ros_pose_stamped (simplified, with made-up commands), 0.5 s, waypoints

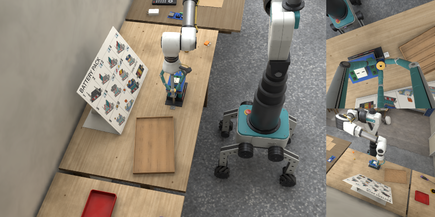R 482 248 899, 0 1 -100, 78 62 0, 29, tips 0 -20 199, 18 10 199, -18 11 200. Base. Camera 269 1323 2176, 15 -60 -79, -98 -17 -6
pose: {position: {x: 0.4819, y: 0.2485, z: 0.8991}, orientation: {x: -0.435, y: -0.900, z: -0.003, w: 0.001}}
gripper: {position: 0.0286}
thumb: {thumb_x: 0.0000, thumb_y: -0.0203, thumb_z: 0.1991}
index: {index_x: 0.0181, index_y: 0.0104, index_z: 0.1994}
middle: {middle_x: -0.0180, middle_y: 0.0107, middle_z: 0.1998}
base: {forward: 0.0000, left: 0.0000, turn_left: 0.000}

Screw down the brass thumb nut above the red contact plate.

pose: {position: {x: 0.4820, y: 0.2484, z: 0.8996}, orientation: {x: -0.005, y: -1.000, z: -0.002, w: 0.004}}
gripper: {position: 0.0229}
thumb: {thumb_x: 0.0000, thumb_y: -0.0185, thumb_z: 0.1991}
index: {index_x: 0.0151, index_y: 0.0084, index_z: 0.1984}
middle: {middle_x: -0.0140, middle_y: 0.0087, middle_z: 0.1988}
base: {forward: 0.0001, left: -0.0001, turn_left: 0.000}
